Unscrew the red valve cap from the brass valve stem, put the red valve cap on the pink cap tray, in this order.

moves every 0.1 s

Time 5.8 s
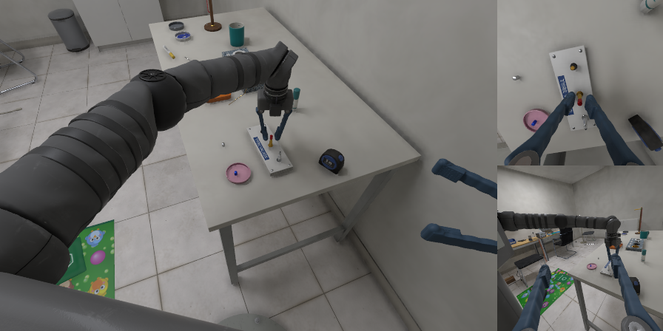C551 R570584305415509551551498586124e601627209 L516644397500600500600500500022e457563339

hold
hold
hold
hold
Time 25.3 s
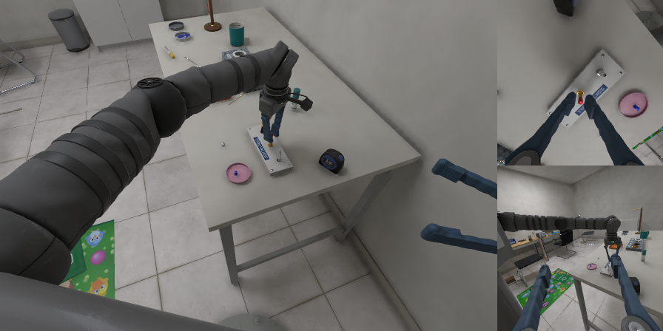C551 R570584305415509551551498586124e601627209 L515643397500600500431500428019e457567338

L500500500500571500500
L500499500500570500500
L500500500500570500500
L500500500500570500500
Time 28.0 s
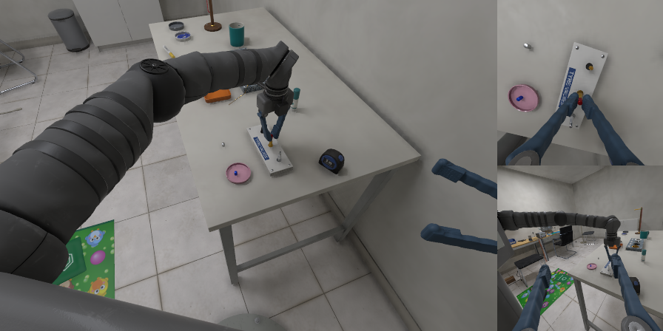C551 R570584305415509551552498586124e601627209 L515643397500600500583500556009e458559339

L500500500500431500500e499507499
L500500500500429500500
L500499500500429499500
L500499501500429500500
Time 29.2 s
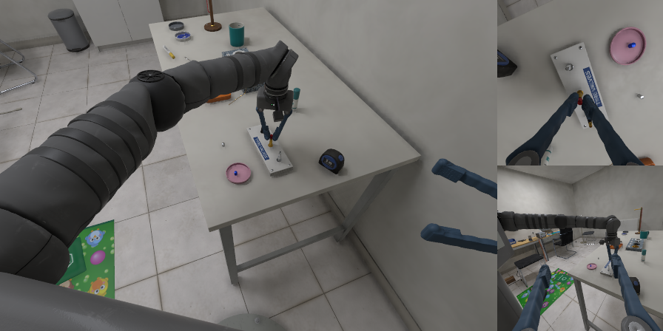C551 R570584305415509551552498586124e601627209 L515643396500600500400500506009e457564339

L500499501500429500500
L500499501500429500500
L500499501501429500500
L500499501500429500500
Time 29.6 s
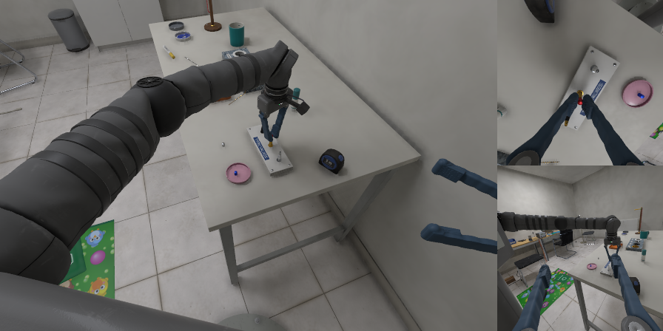C551 R570584305415509551551498586124e601627209 L516643396500600500429500430009e457567338

L500499501500429500500
L499499501500429500500
L499499501500429500500
L499499501500429500500
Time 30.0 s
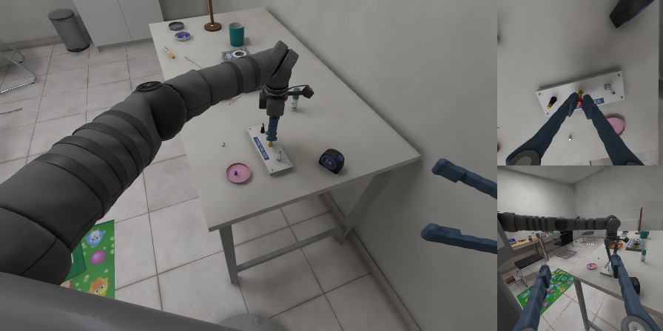C551 R570584305415509551551498586124e601627209 L516643397500600500505500400009e457569338

L500499501500429500500
L500499501500429500500
L500499501500433500500e503509497
L500498501500453500500
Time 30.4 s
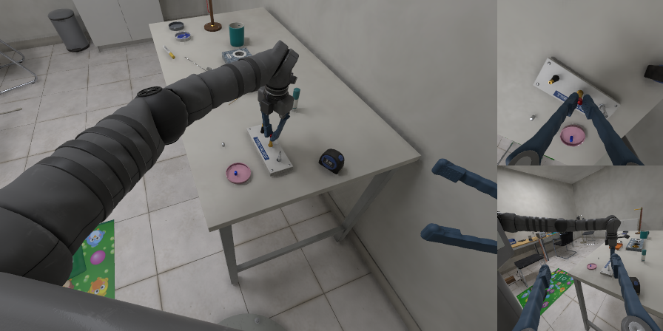C551 R570584305415509551551498586124e601627209 L516643397500600500577500436009e457571337

L500497500500475500500
hold
hold
hold
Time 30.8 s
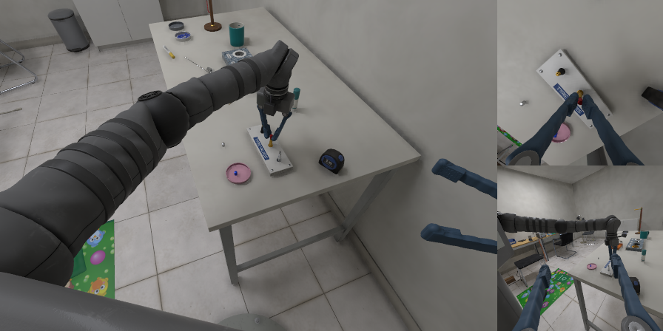C551 R570584305415509551551498586124e601627209 L516643397500600500589500454009e457572337

L500498500500500500511
hold
L500499500
L500500500500504500500
L500500500500524500500
L500500500500546500500
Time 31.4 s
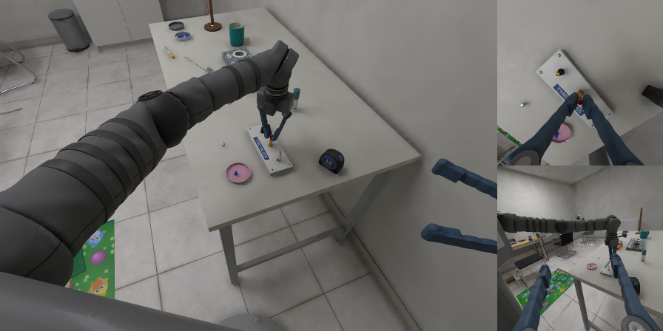C551 R570584305415509551551498586124e601627209 L516643397500600500586500448009e457572337

L500500500500562500500
L500501500500568500500
L500501500500570500500
L499500500500570500500
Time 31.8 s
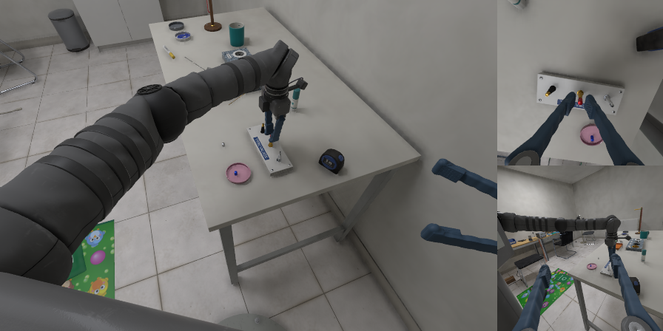C551 R570584305415509551552498586124e601627209 L516643397500600500527500404020e457569338

L499501500500570500500
L500500500500570500500
L500500500500571500500
L500500500500571500500
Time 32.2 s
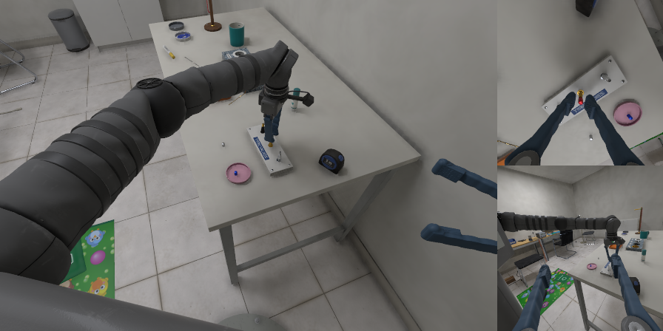C551 R570584305415509551552498586124e601627209 L516643397500600500447500415020e457567338

L500500500500570500500
L500500500500570500500
L500500500500570500500
L500500500500570500500e501498500
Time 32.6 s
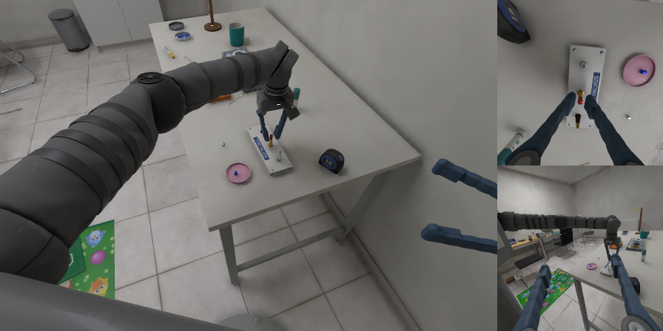C551 R570584305415509551551498586124e601627209 L516643397500600500402500482020e457564339

L500500500500570500500
L500500500500570500500
L500500500500571500500
L500499500500571500500
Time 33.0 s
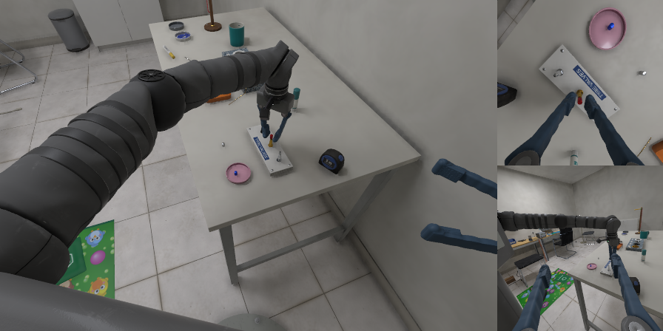C551 R570584305415509551551498586124e601627209 L515643397500600500420500561020e457563339

L500500500500571500500
L500500500500570500500
L500500500500570500500
L500499500500570500500
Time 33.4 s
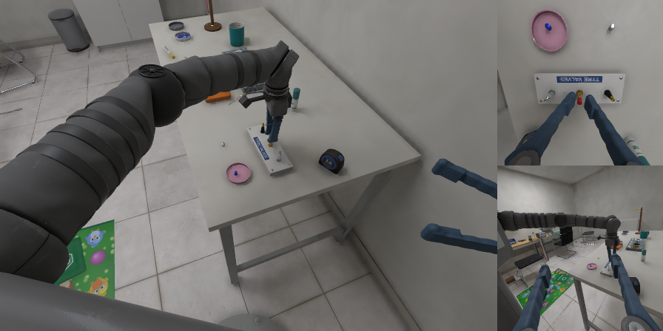C551 R570584305415509551551498586124e601627209 L516643397500600500491500600020e457561339

L500500500499570500500
L500500500499570500500
L500500500500570500500
L500500500500567500481
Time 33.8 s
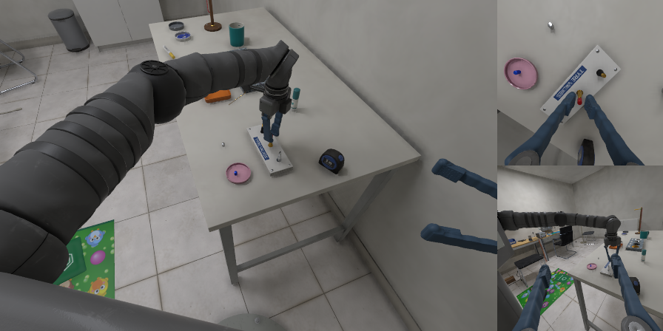C551 R570584305415509551552498586124e601627209 L516643397500600500568500574020e458560339

L500500500500550500500
L500500500500529500500
hold
hold
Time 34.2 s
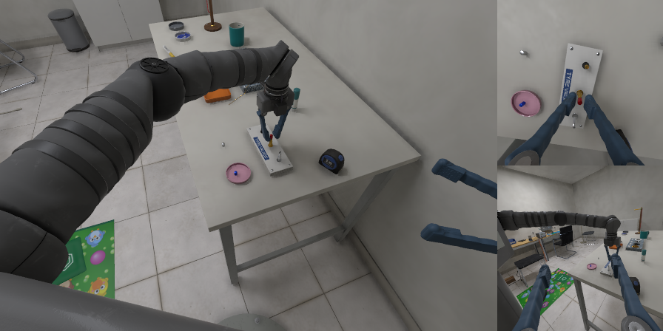C551 R570584305415509551551498586124e601627209 L515643397500600500593500537010e458559339

hold
hold
hold
hold
L500500500500477500500
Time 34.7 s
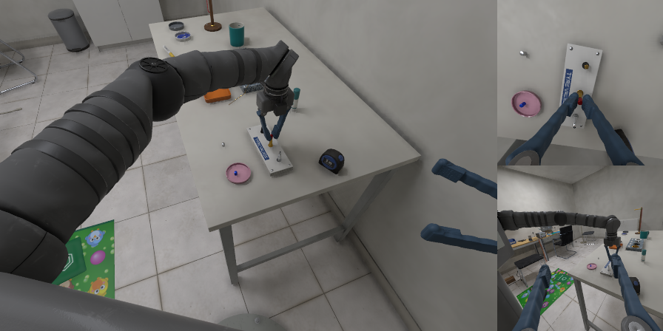C551 R570584305415509551551498586124e601627209 L515643397500600500593500537009e458559339

L500500500500454500500
L500500500500436500500e500507499
L500500500500431500500
L500500500500430500500
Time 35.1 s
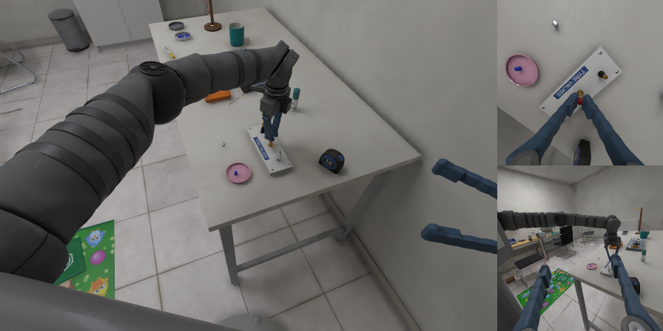C551 R570584305415509551551498586124e601627209 L515643397499600500546500589009e458560339

L500500500500429499500
L500500501500429500500
L500500501500429500500
L500500501500429500500
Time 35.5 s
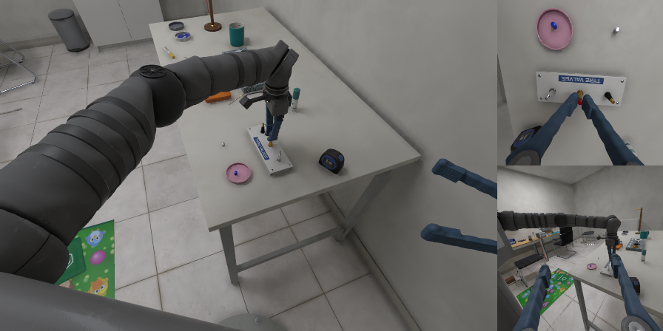C551 R570584305415509551552498586124e601627209 L515643397500600499465500594009e458562339

L500500501501429500500
L500500501501429500500
L500500501500429500500
L500500501500429500500
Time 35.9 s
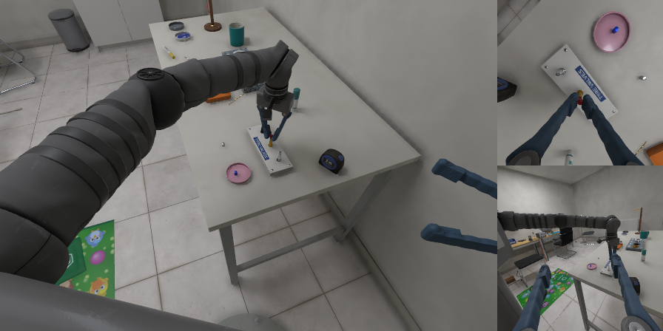C551 R570584305415509551552498586124e601627209 L515643396500600500407500536009e457563339

L500500501500429500500e501508498
L500500501500429500500
L500500501500429500500
L500500501500430500500
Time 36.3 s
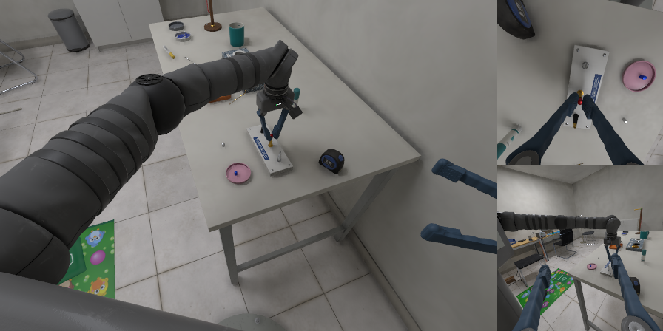C551 R570584305415509551551498586124e601627209 L516643396500600500411500455009e457565339

L500500501500430501500
L500500501500429501500
L500500501500429500500
L499500501500429500500
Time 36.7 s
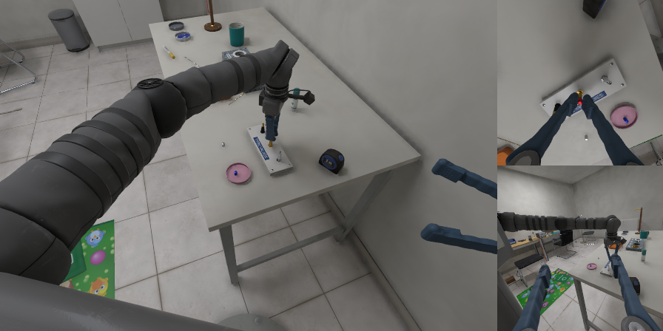C551 R570584305415509551551498586124e601627209 L516643397500600500473500404009e457567338

L499500501500429500500
L499500501500429500500
L500500501500429500500e501510497
L500500501500429500500
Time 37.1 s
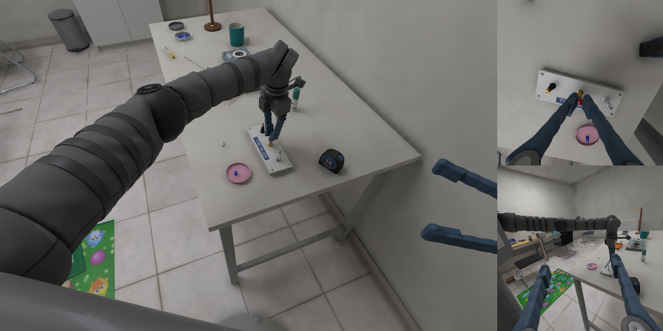C551 R570584305415509551551498586124e601627209 L516643397500600500554500416009e457569338

L500499501500433500500
L500498501500453500500
L500497500500475500500
hold
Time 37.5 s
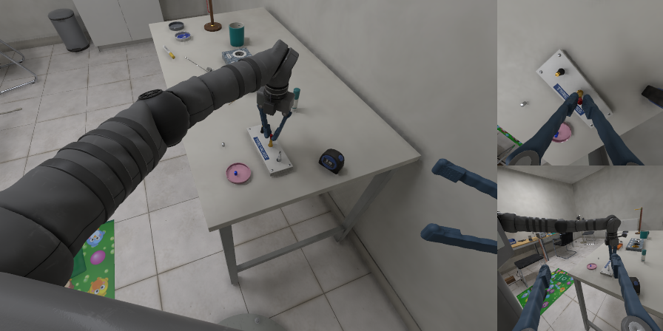C551 R570584305415509551551499586124e601627209 L516643397500600500589500454009e458572337

hold
hold
L500498500500500500510
L500499500
L500500500
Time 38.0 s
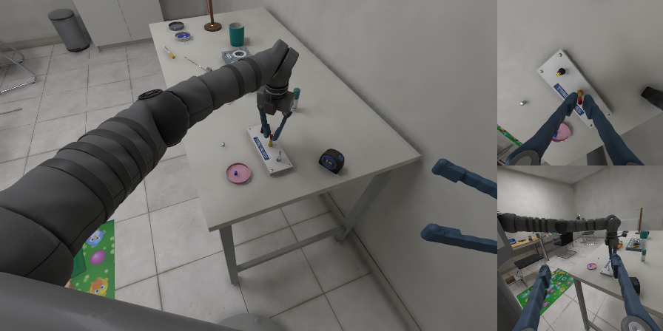C551 R570584304415509551551498586124e601627209 L516642397500600500589500455018e458572337

L500501500500504500500
L500502500500524500500
L500502500500546500500
L500501500500562500500
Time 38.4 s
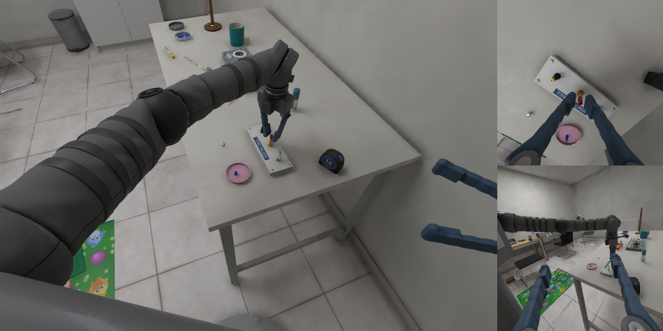C551 R570584305415509551552498586124e601627209 L516643397500600500570500429019e458571337

L499501500500568500500
L500500500500570500500
L500500500500570500500
L500500500500570500500
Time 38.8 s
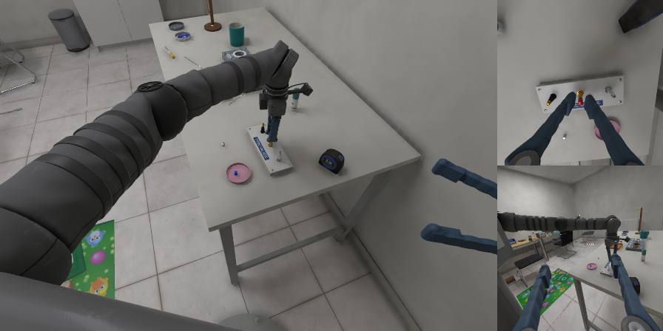C551 R570584305415509551552498586124e601627209 L516643397500600500496500400019e457568338

L500499500500570500500
L499499500500571500500
L500500500500571500500
L500500500500570500500
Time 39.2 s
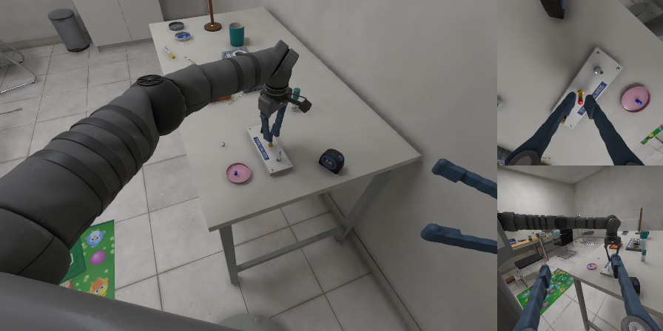C551 R570584305415509551551498586124e601627209 L515643397500600500423500436019e457566338

L500500500500570500500
L500500500500570500500e500498500
L500500500500570500500
L500500500500570500500
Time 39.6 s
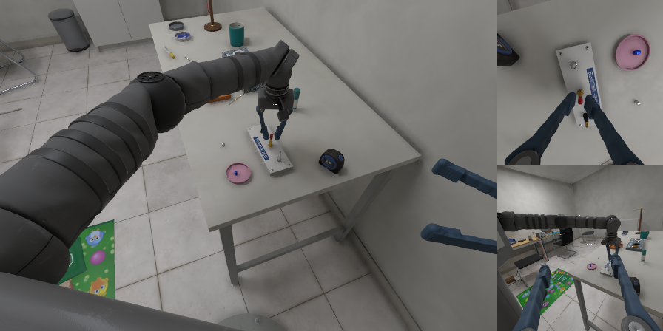C551 R570584305415509551551498586124e601627209 L516643397500600500401500513019e457564339

L500500500500571500500
L500500500499571500500
L500500500499571500500
L500500500500570500500
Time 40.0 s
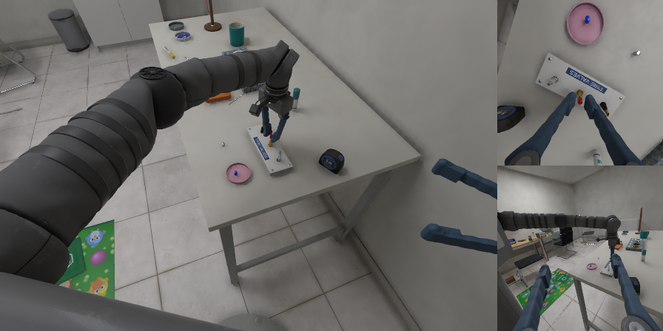C551 R570584305415509551552498586124e601627209 L516643397499600500444500583019e458562339

L500500500500570499500
L499500500500570499500
L500500500500570500500
L500500500500570500500
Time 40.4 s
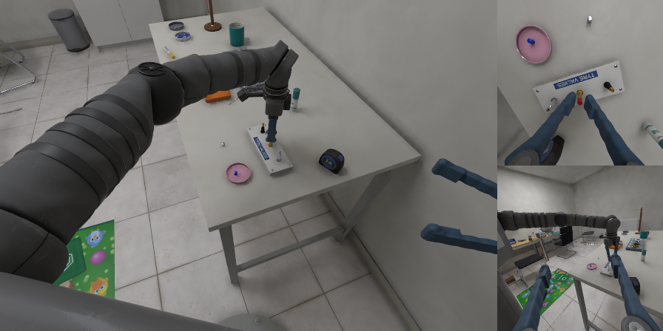C551 R570584305415509551551498586124e601627209 L515643397500600500522500597019e457561339

L500500500500570500500
L500500500500570500500
L500500500500567500481
L500500500500550500500
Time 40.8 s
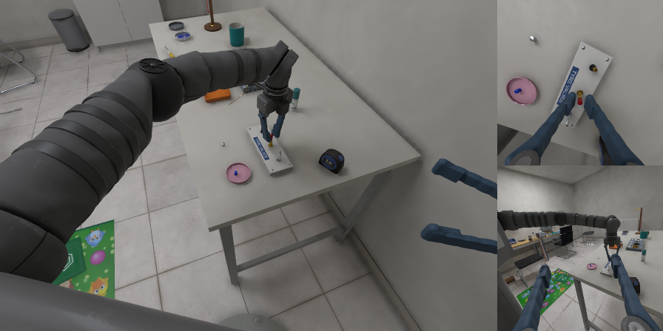C551 R570584305415509551551498586124e601627209 L516643397500600500586500551019e457559339

L500500500500529500500
L500500500
hold
hold
hold
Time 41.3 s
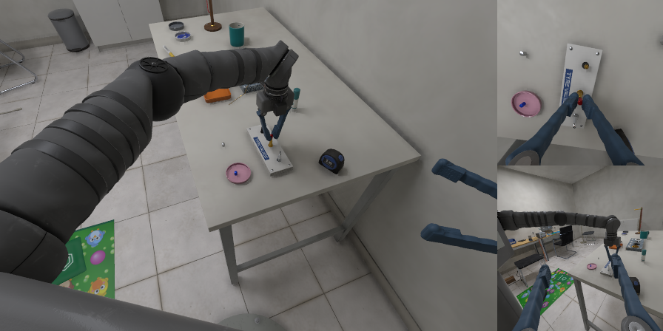C551 R570584305415509551552498586124e601627209 L515643397500600500593500536009e458559339

hold
hold
L500500500500477500500
L500500500500454500500
L500500500500436500500e499507499
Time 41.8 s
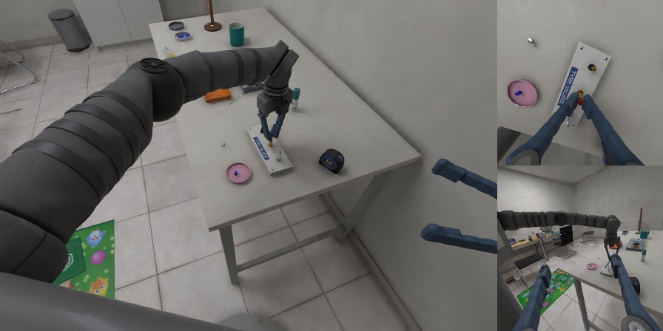C551 R570584305415509551552498586124e601627209 L515643397500600500577500563009e458559339

L500500500500431500500
L500499500500430500500
L500499500500429500500
L500499501500429500500
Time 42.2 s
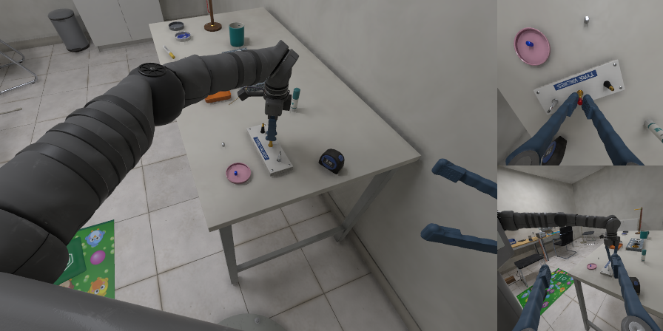C551 R570584305415509551552498586124e601627209 L515643397500600500506500600009e457561339

L500499501500429500500
L500499501500429500500
L500499501501429500500
L500499501501429500500
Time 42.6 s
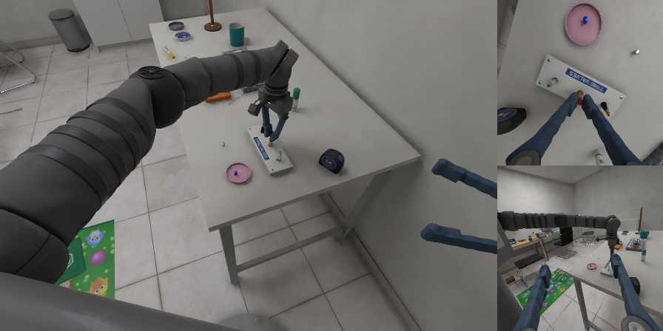C551 R570584305415509551552498586124e601627209 L515643396500600500430500571009e457562339

L500499501501429500500
L500499501500429500500
L500499501500429500500
L500499501500429500500e501508498
